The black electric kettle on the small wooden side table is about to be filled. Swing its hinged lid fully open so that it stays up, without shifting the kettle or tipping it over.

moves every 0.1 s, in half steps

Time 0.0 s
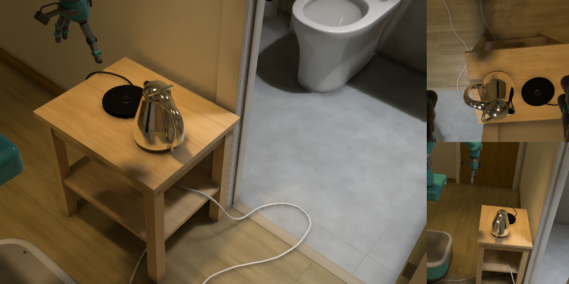C543 R435664508500600500424500565106t500437622i510562623m490562623e394579465

hold
R511512509502502500500
R531532520504506501500
R546550530505510503500
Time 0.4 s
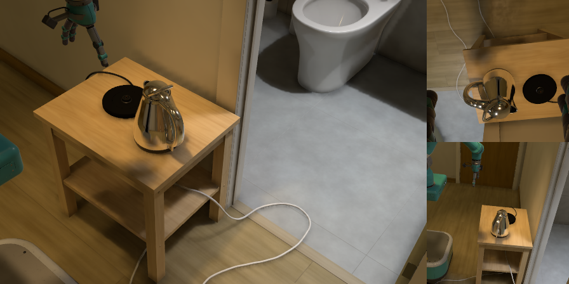C543 R440668510499600502426498567106t500437622i510562623m490562623e397580468

R555560535506512503500
R562566540508512503500
R566570541510512503500
R568574543510512503500
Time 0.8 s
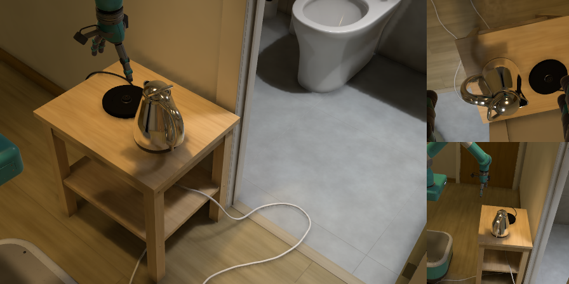C543 R453683519496600507432492573106t500437622i510562623m490562623e411590477

R569574545510514503500
R566570543508514503500
R562568540508512503500
R557562537508512503500
